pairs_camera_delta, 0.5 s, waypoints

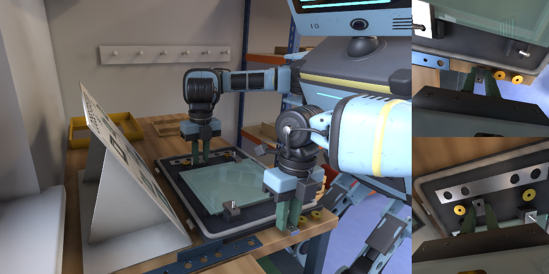R -16 66 785, 0 94 35, 91 -14 39, 21. L 168 175 537, -2 94 34, 91 -13 40, 21. Base. Camera 372, 1 -94 -35

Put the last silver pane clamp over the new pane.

R: position x=-17 y=-45 z=-44 rotation rx=-0.3 ry=+0.0 rz=+0.1 grip=-21 | L: position x=+6 y=-89 z=+36 rotation rx=+0.1 ry=+0.1 rz=+0.2 grip=-21 | base forward=+0 left=+0 turn_left=+0.0
